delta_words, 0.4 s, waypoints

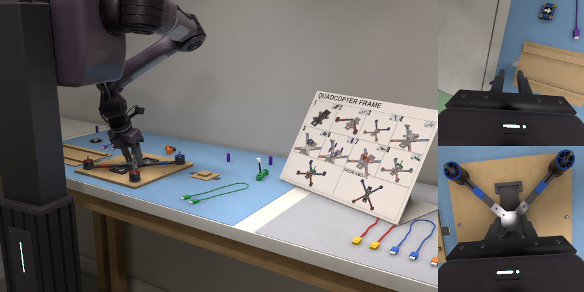R -283 463 1516, 21 93 31, 81 0 -58, 43. L -651 363 1735, -7 92 38, 88 24 -42, 27. Base. Camera 494, 0 26 96, 100 1 0

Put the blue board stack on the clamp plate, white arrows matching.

R right 31 up 55 near 8 tipnear 1 tipright 1 open 14 L right 104 down 35 away 98 tipnear 1 cw 8 tipright 12 open 30 B500500500
